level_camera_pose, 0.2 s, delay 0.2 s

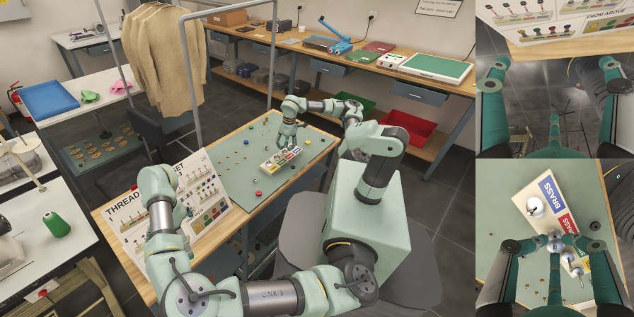R 226 782 983, 0 100 0, -28 0 -96, 26, tips 0 -20 146, 19 11 146, -18 11 146. L -203 658 404, 0 100 0, 36 0 93, 142, tips 0 82 147, 71 -41 147, -71 -41 147. Base. Camera 1664, -2 66 75, 100 3 0
R557695496500600500472500404026t500500500i500500500m500500500 L449665351500600500536500593142t500500500i500500500m500500500 B500500500

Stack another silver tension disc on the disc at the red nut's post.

R557702496500600500472500404011t500504498i493496496m508495497
